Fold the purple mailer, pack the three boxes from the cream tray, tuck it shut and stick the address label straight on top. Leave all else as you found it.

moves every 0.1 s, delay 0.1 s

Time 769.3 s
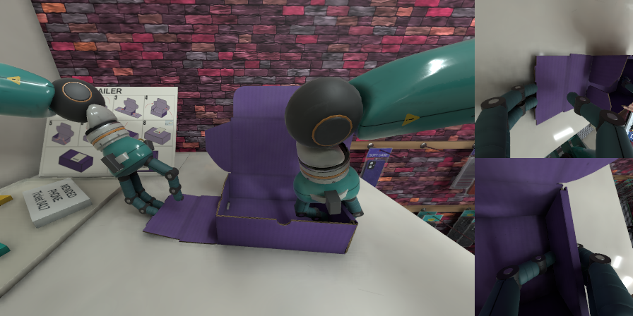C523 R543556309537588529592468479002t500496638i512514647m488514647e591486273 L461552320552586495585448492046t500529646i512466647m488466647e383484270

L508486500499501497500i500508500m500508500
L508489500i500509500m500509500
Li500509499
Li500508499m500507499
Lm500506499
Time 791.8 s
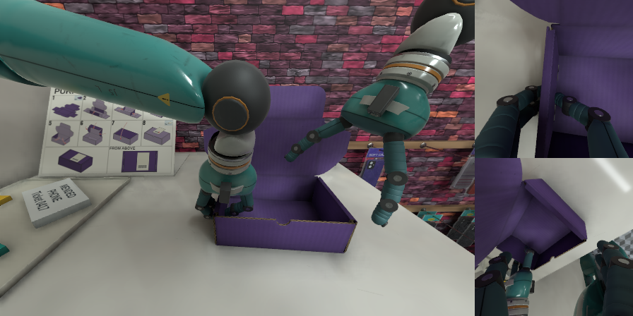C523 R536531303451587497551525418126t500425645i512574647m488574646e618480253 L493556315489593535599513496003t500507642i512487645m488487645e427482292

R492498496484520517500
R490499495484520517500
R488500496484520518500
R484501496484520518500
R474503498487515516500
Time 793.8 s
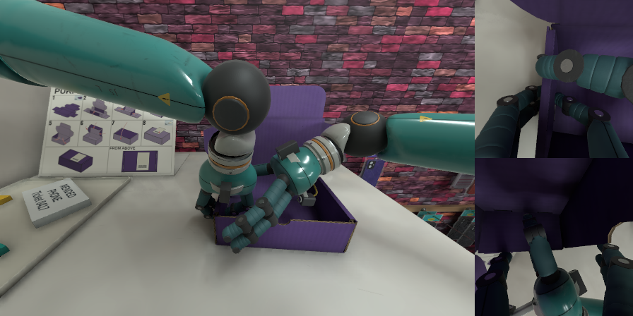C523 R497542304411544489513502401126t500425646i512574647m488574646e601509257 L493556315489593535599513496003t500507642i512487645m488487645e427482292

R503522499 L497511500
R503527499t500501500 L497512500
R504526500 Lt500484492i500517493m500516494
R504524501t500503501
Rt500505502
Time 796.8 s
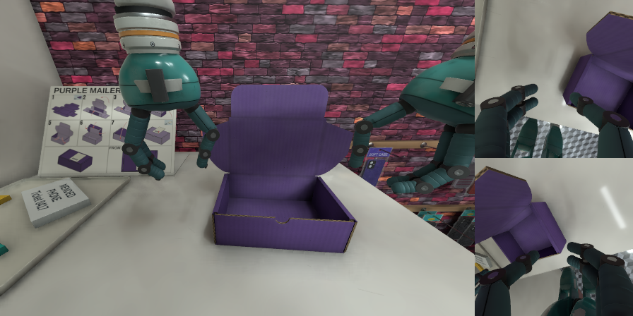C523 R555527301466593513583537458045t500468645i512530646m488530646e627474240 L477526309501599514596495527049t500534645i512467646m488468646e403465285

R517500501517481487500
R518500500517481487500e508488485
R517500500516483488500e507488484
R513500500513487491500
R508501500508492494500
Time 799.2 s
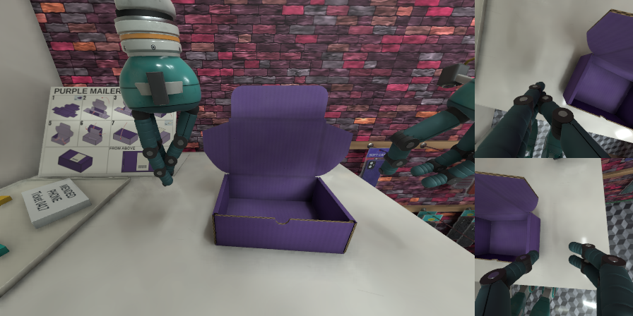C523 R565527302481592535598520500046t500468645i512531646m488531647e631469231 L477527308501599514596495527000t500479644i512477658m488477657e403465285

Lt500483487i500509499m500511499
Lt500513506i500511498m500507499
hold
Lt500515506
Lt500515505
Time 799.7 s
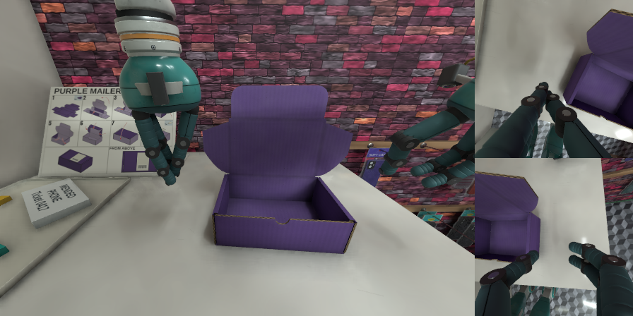C523 R565527302481592535598520500046t500468645i512531646m488531647e631469231 L477527308501599514596495527000t500492650i512486657m488483656e403465285

Lt500515504
Lt500516504
Lt500517503
Lt500519502
Lt500523502
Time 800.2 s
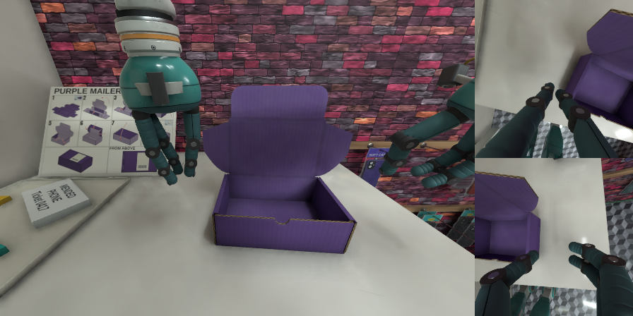C523 R565527302481592535598520500046t500468645i512531646m488531647e631469231 L477527308501599514596495527011t500517655i512493655m488484656e403465285

Lt500524501
Lt500524499
Lt500519498
Lt500516497
Lt500516496 B498498499
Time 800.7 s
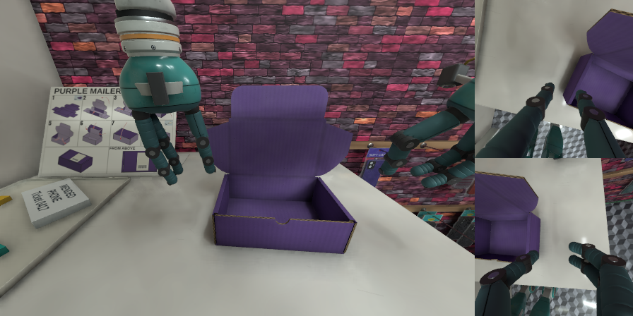C523 R565527302481592535598520500046t500468645i512531646m488531647e631469231 L477527308501599514596495527044t500550655i512493655m488484656e403465285

Lt500516495 B493492497
Lt500517494 B487484494
R502500498 L502499498t500519492 B482479492
Lt500522490 B482479492
Lt500521488 B487484494
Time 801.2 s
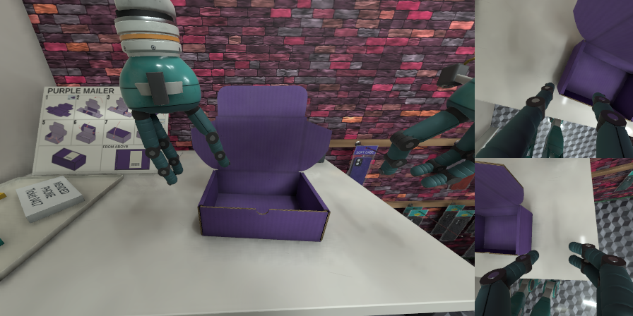C523 R565527302481592535598520500046t500468645i512531646m488531647e631469232 L476527308501599514596495527072t500578645i512493655m488484656e402465285

Lt500520487
Lt500515488
Lt500510492
hold
hold
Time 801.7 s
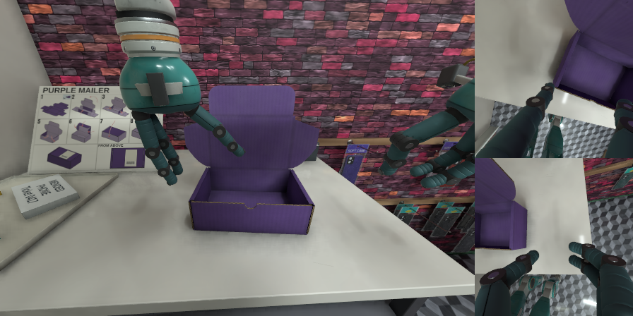C523 R565527302481592535598520500046t500468645i512531646m488531647e631469231 L476527308501599514596495527095t500600630i512493655m488484656e403465285

hold
hold
hold
hold
hold
L489501502499498500500
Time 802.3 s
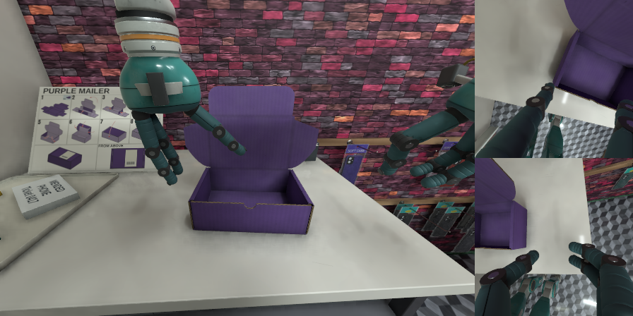C523 R565527302481592535598520500046t500468645i512531646m488531647e631469231 L476527308501599514596495527095t500601629i512493655m488484656e403465285

L476503504499495500500
L462504507498492500500
L452505508497491501500
L447506509497490501500
L448506509497489501500
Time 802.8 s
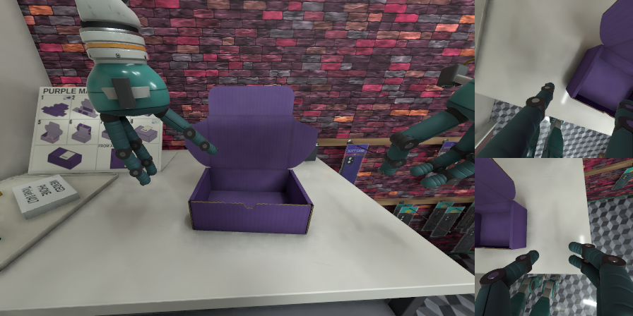C523 R565527302481592535598520500046t500468645i512531646m488531647e631469231 L458529312499599510592497539095t500601629i512493655m488484656e388465276

L448506510497489501500
L448506510497489501500
L448506509497490501500
L447505510497490501500e483494480
L447505510498489501500e486494482
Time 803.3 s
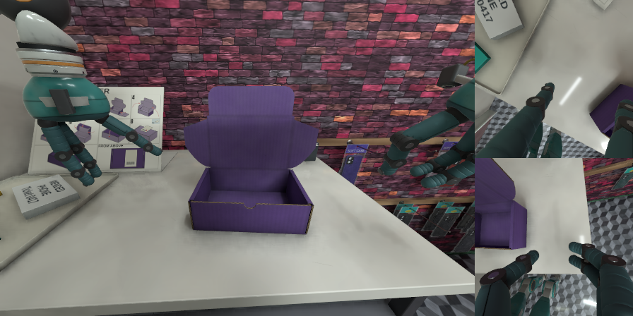C523 R565527302481592535598520500046t500468645i512531646m488531647e631469231 L430532317496600504583501556095t500601629i512493655m488484656e376463264

L448506510498489501500e488497484
L448506509497490501500
L448506509497490501500
L447506510497489501500
L447506510497489501500
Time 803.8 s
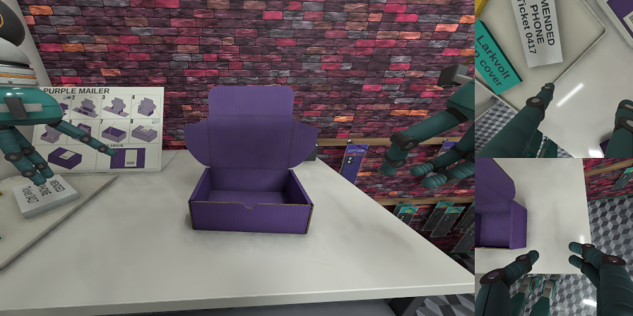C523 R565527302481592535598520500046t500468645i512531646m488531647e631469231 L401535322495600498570505572095t500601629i512493655m488484656e371463258

L447506510498490501500
L449506510498490501500
L458505508498492501500
L471503505498494501500
L485501503
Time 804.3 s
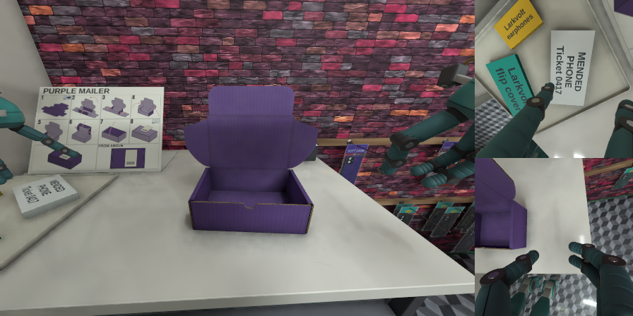C523 R565527302481592535598520500046t500468645i512531646m488531647e631469231 L375538327495600492556510582095t500601629i512493655m488484656e372466259

hold
L500500500
hold
hold
hold
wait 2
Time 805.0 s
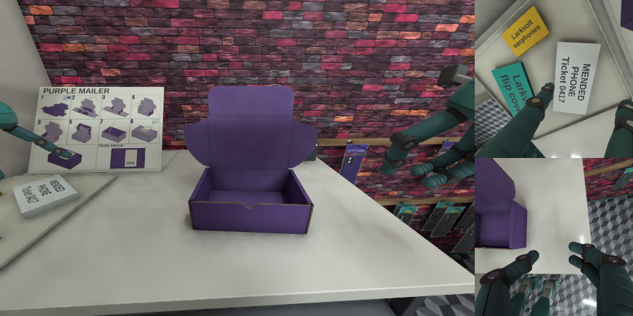C523 R565527302481592535598520500046t500468645i512531646m488531647e631469231 L373538327495599491555510583095t500601629i512493655m488484656e372466259

Lt500469520i500501500m500507499
Lt500432528
Lt500402517i500499500
Lt500391485
Li500496500
Lt500460480
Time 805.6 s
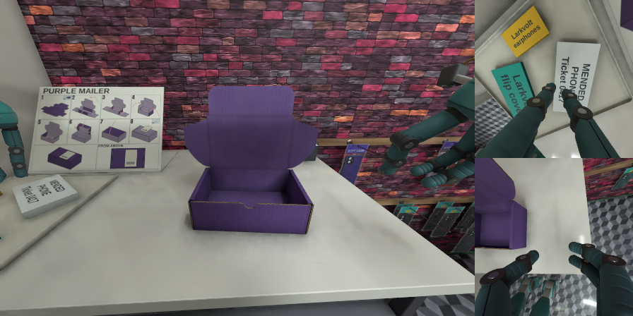C523 R565527302481592535598520500046t500468645i512531646m488531647e631469231 L373538327495599491555510583000t500495651i512492656m488489656e372466259

Lt500474485i500507498
Lt500478486i500504499m500504499
Lt500478486i500508499m500504500
Lt500510503
Lt500514504
Lt500516504
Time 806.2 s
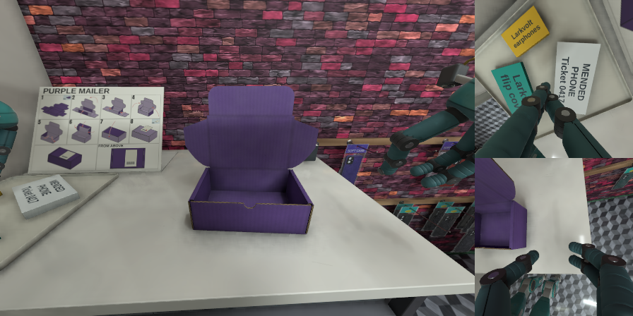C523 R565527302481592535598520500046t500468645i512531646m488531647e631469231 L373538327495599491555510583000t500492650i512489656m488485657e372466259

Lt500519504i500504499m500502499
Lt500522504
Lt500524503
Lt500524502
Lt500524501
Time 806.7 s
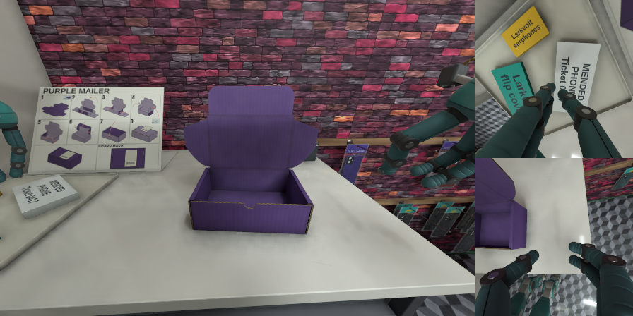C523 R565527302481592535598520500046t500468645i512531646m488531647e631469231 L373538327495599491555510583011t500523655i512495655m488494655e372466259

Lt500524499
Lt500524497
Lt500524495
Lt500521494
Lt500517494
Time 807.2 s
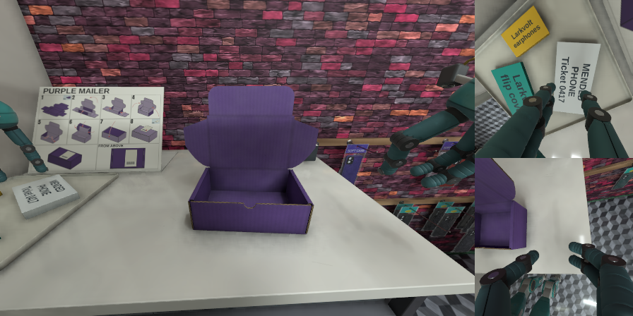C523 R565527302481592535598520500046t500468645i512531646m488531647e631469231 L373538327495599491555510583048t500560652i512495655m488495655e372466259

L499506499499500501500t500513494
L498517497498500502500t500513494
L498525496497500502500t500515492
L497526496497501502500t500517490
L498526497497501502500t500513491
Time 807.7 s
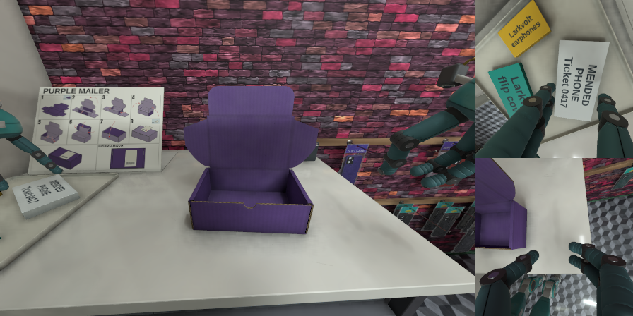C523 R565527302481592535598520500046t500468645i512531646m488531647e631469231 L372546326492599488554514583071t500583642i512495655m488495655e373470261

L499527498t500511492
L501521501t500510492
L504511505t500510491
L506503510t500509491
L507500512t500504496
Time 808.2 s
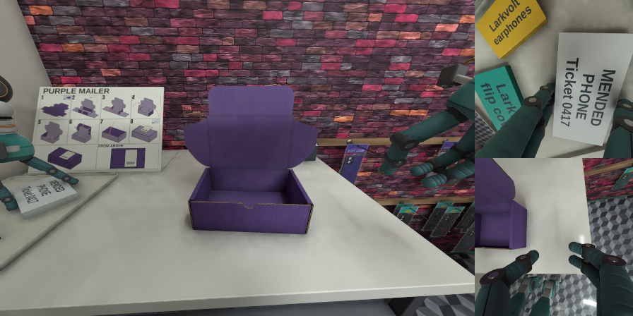C523 R565527302481592535598520500046t500468645i512531646m488531647e631469231 L373555327491599486555517582091t500602628i512494655m488494655e376476265

L506500509t500500501
L503501504t500497503
L501502501
Lt500498502
hold
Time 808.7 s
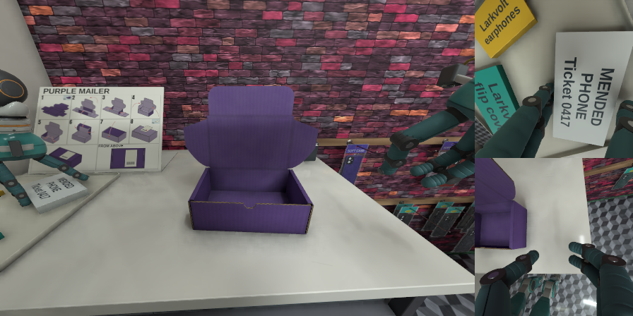C523 R565527302481592535598520500046t500468645i512531646m488531647e631469231 L375555330490599486555517582091t500602628i512493655m488494655e378476267

hold
Lt500482513
hold
Lt500480513
Lt500479512
Lt500478512
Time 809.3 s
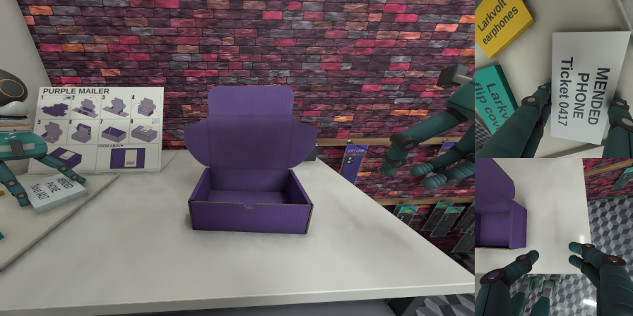C523 R565527302481592535598520500046t500468645i512531646m488531647e631469231 L375555330491599487555516582084t500591637i512489656m488489656e378476266

Lt500478511
Lt500477511
Lt500477510
Lt500476510
hold
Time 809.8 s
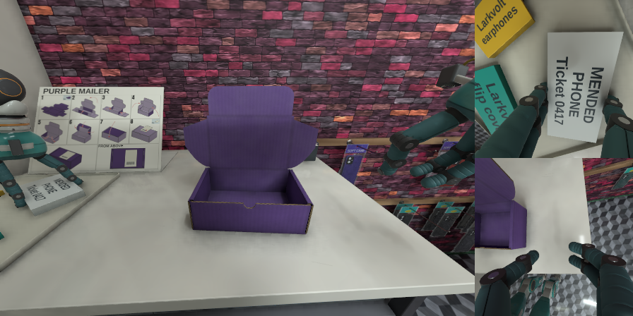C523 R565527302481592535598520500046t500468645i512531646m488531647e631469231 L375555331492599488555515582083t500584641i512484657m488483657e377476266

hold
L498502498
L498501498
L498496498
L500488498e500490500
L505471498499499501500
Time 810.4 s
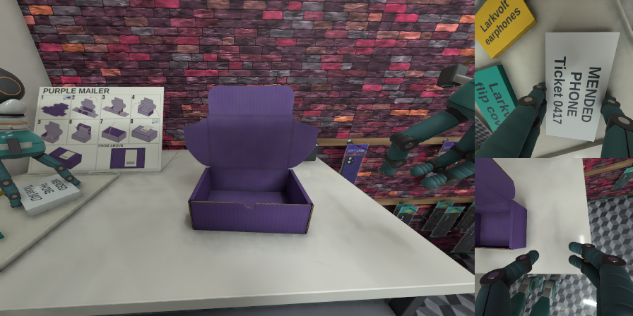C523 R565527302481592535598520500046t500468645i512531646m488531647e631469231 L375553330491599487555516582083t500582642i512482657m488481657e377474266

L513459496500498500500
L530466492500495500500
L544481487499493500500
L550490486499492500500
L551493486500492500500
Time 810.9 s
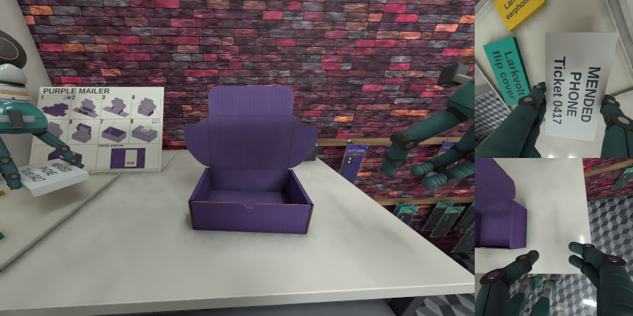C523 R565527302481592535598520500046t500468645i512531646m488531647e631469231 L392539325492599485547517587083t500582642i512481657m488481657e375466263

L551494486500492499500
L552494485499492499500
L552495485499492499500
L551495486500492500500e510498511
L551494486500492500500e513498513
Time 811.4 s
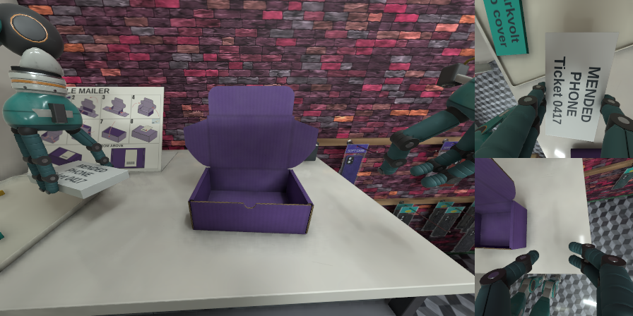C523 R565527302481592535598520500046t500468645i512531646m488531647e631469231 L420536317494599485533516593083t500582642i512481657m488481657e379466267

L551494486500492500500e515500515
L551495486500492499500e517501516
L550496486499492499500e519502518
L551494486500492500500
L551495485500492500500
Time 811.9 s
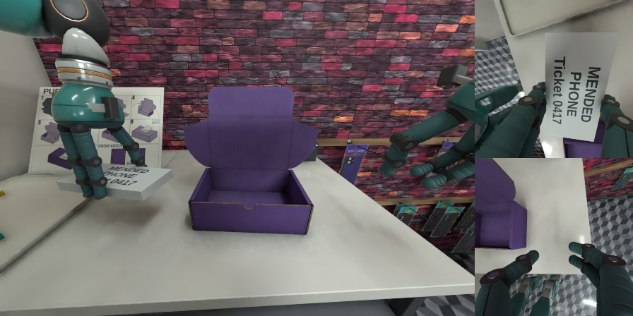C523 R565527302481592534598520500046t500468645i512531646m488531647e631469231 L448534309496599484519517597083t500582642i512481657m488481657e389466277

L551493487500492500500
L551495489500492500500
L552498495500494499500
L552500502500495499500
L552502510
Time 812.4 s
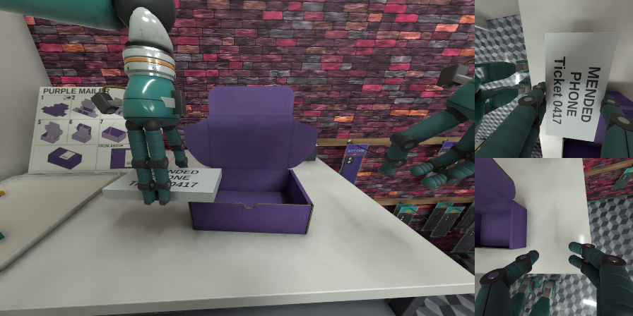C523 R565527302481592535598520500046t500468645i512531646m488531647e631469231 L476532304499599483507517598083t500582642i512481657m488481657e407469287

L550505516
L549507519
L546507520
L539505517
L527503512
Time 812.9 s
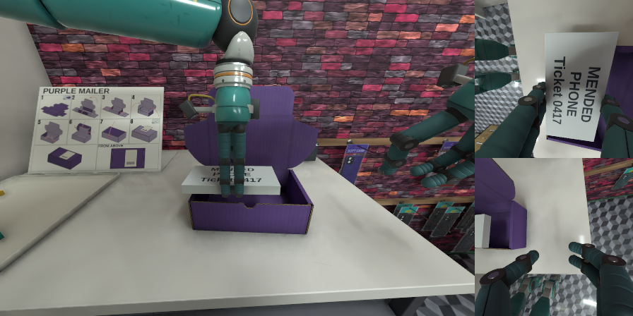C523 R565527302481592535598520500046t500468645i512531646m488531647e631469231 L501536313499598483506517598083t500582642i512481657m488481657e434472293

L514501507
hold
hold
L499500500501499500500
hold
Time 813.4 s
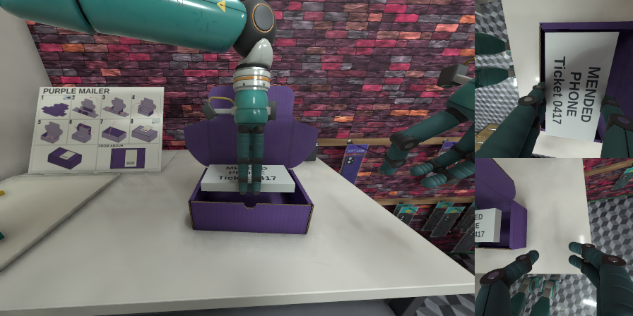C523 R565527302481592535598520500046t500468645i512531646m488531647e631469231 L505536315499599483506517598083t500582642i512481657m488481657e438473293

hold
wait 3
L503506501
L506515501
L505523501
L502526501
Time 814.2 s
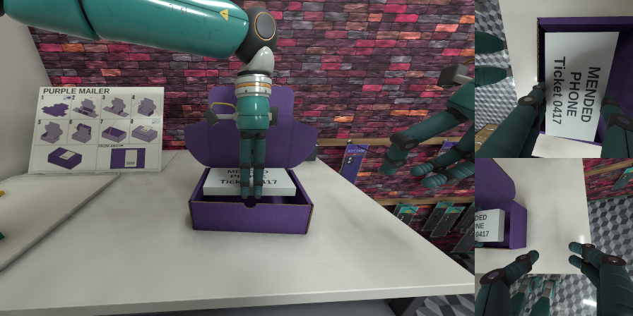C523 R565527302481592535598520500046t500468645i512531646m488531647e631469231 L506541315499599484506516598083t500582642i512481657m488481657e440476293

L500529500
L500528500
L500521499
L500513500
L500505500
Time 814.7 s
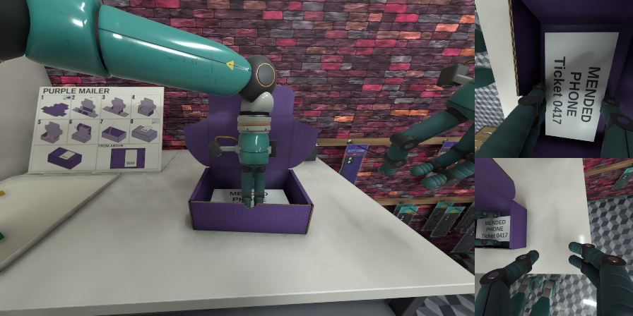C523 R565527302481592535598520500046t500468645i512531646m488531647e631469231 L506554315499599484506517598083t500582642i512481657m488481657e442483292

hold
hold
hold
Lt500500501i500501500m500500501
Lt500505498i500501500
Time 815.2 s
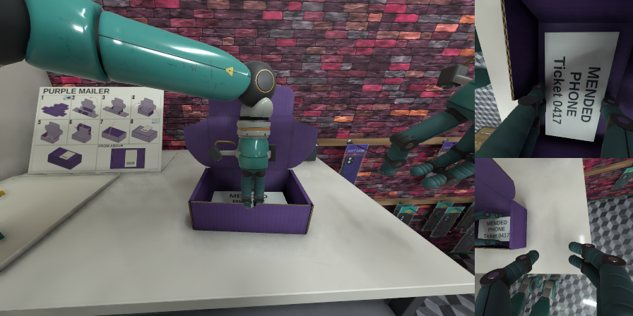C523 R565527302481592535598520500046t500468645i512531646m488531647e631469231 L507555315499599484506516599085t500583642i512481657m488481657e441483292

Lt500507496i500501500
Lt500511493
Lt500511492
L500500501t500505496
Lt500502498
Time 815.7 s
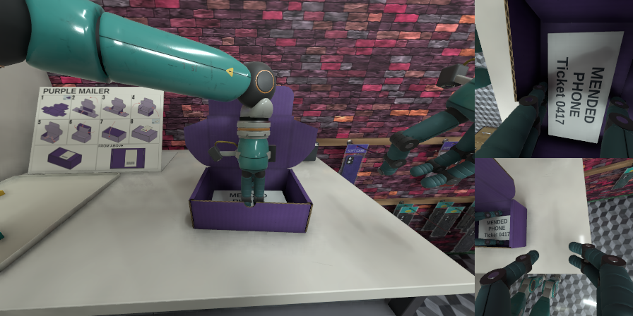C523 R565527302481592535598520500046t500468645i512531646m488531647e631469231 L506555315499599484506516598092t500593636i512482657m488484657e442483292

Lt500499500i500499500
Lt500501500
Lt500497503
Lt500496503
hold
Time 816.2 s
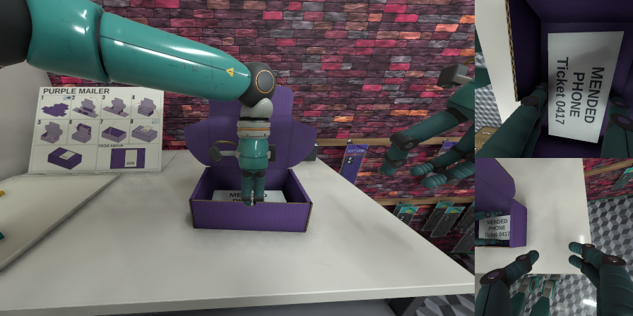C523 R565527302481592535598520500046t500468645i512531646m488531647e631469231 L507555315499599484506516599089t500590638i512484657m488484657e442483292

Lt500499500
L500499499t500501499
L500496498t500504497
L500489498t500502499
L500480499
L500466499t500498502
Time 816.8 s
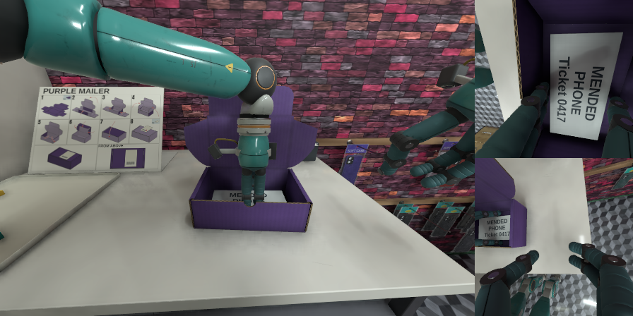C523 R565527302481592535598520500046t500468645i512531646m488531647e631469231 L507552315499599484506516599090t500592636i512484657m488485657e441480292

L497455496t500497502
L484460486t500496502
L469473475499501500500
L456485477499502500500t500499500
L449494485500502500500t500501500
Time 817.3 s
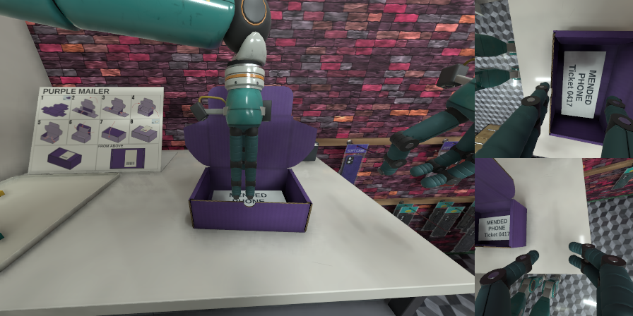C523 R565527302481592535598520500046t500468645i512531646m488531647e631469231 L498534308499599484507516599085t500587639i512485657m488485657e425470292

L446500490500502500500t500501500
L446502492500502500500
L446503492500502500500t500499501e453493480
L447503492500502500500
L446502493500503501500
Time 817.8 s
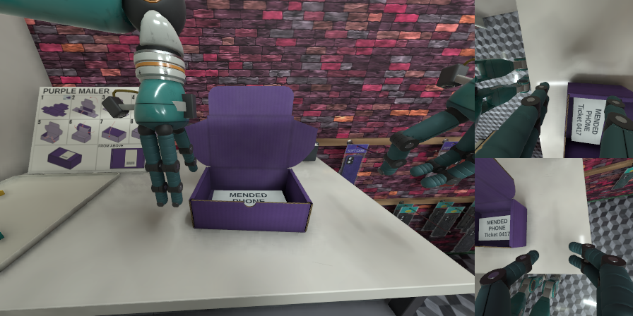C523 R565527302481592535598520500046t500468645i512531646m488531647e631469231 L468534303499599485510514598086t500588639i512484657m488485657e397467282

L446502493501503501500t500499500
L447502493501502500500
L447502493500502500500t500501500
L447502493500502500500t500502499
L447502493501502500500
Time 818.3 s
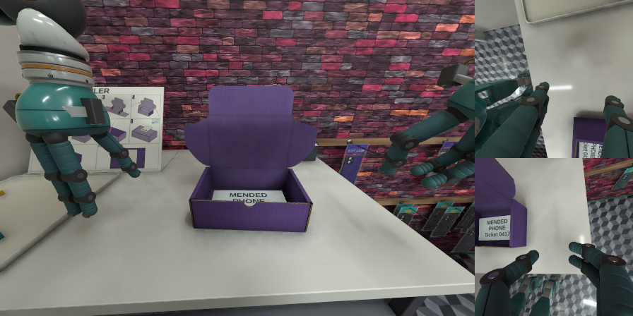C523 R565527302481592535598520500046t500468645i512531646m488531647e631469231 L439535300498599487515513598086t500588639i512484657m488485657e377464265

L447503493501503500500
L446503493t500499500
L446502492500502500500
L447502493501502500500
L447502493501502500500t500501500
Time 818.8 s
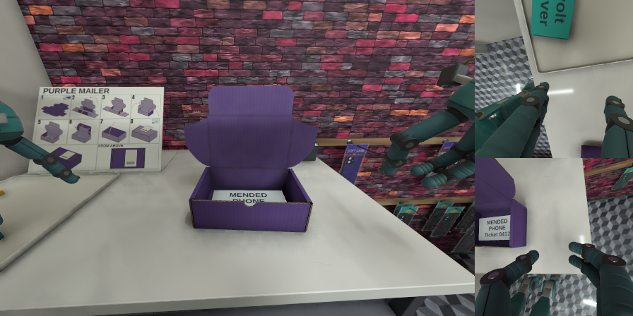C523 R565527302481592535598520500046t500468645i512531646m488531647e631469231 L409536296498599488519512597086t500588639i512484657m488485657e365458245

L447502493501503500500
L447502494
L446503493501502500500t500499501
L446503493501502500500
L448502493501502500500
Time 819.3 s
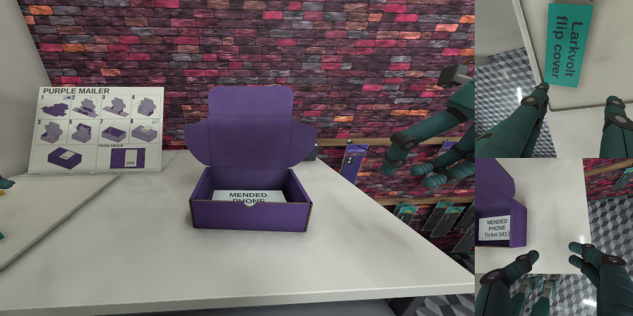C523 R565527302481592535598520500046t500468645i512531646m488531647e631469231 L380537292498599490523511597087t500588639i512484657m488484657e361452231

L458502495501502501500t500499500
L470502496501502501500
L484501498t500501500
Lt500502499
hold
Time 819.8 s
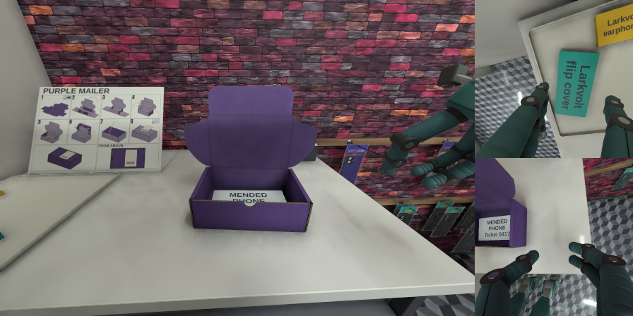C523 R565527302481592535598520500046t500468645i512531646m488531647e631469231 L363538290498600491526509596087t500588639i512484657m488484657e360450227

hold
hold
Lt500505496
Lt500511491
Lt500512491
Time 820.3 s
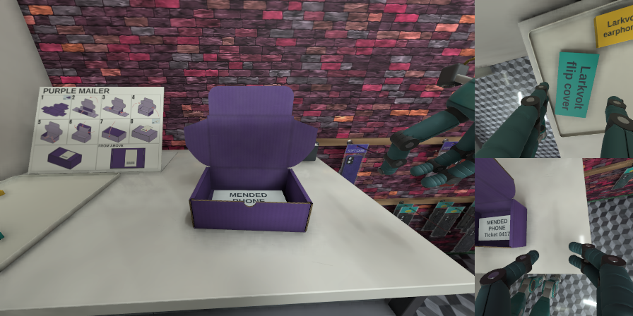C523 R565527302481592535598520500046t500468645i512531646m488531647e631469231 L363538290497600491526510596092t500593635i512484657m488484657e360450227

hold
hold
hold
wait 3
L504511501t500501499
L508521501
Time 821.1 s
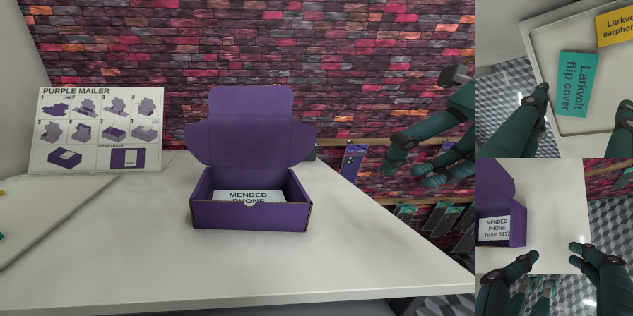C523 R565527302481592535598520500046t500468645i512531646m488531647e631469231 L363538291497600491526509596100t500601629i512484657m488484657e360451228

L510526500499501500500
L509526501
L506527501e500510511
L502525501e501508510
L501515503
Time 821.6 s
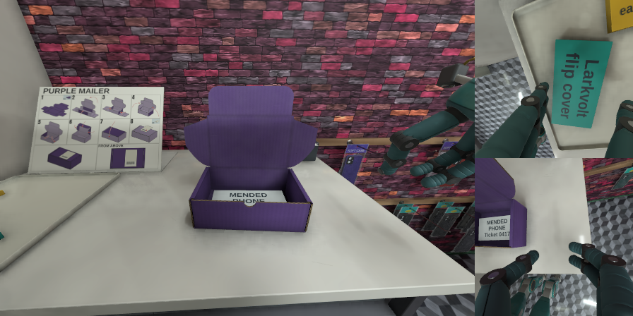C523 R565527302481592535598520500046t500468645i512531646m488531647e631469231 L367553291497599490527510596101t500602628i512484657m488484657e361457234

L501506503
L500500503
L500502501
L500502500
hold
